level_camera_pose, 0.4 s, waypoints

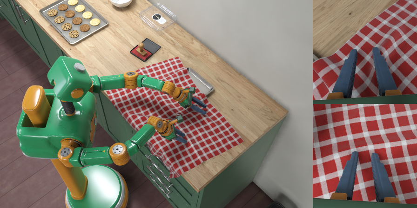R 94 1513 820, 56 82 12, 20 1 -98, 24. L 199 1495 970, 76 64 -10, -13 0 -99, 28. Camera 2439, -2 83 56, 100 2 0
R524878455556582512520501402024 L550874492576564490487500401028

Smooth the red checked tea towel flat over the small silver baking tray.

R524879455556582512520501402024 L550879493577563490487500401028
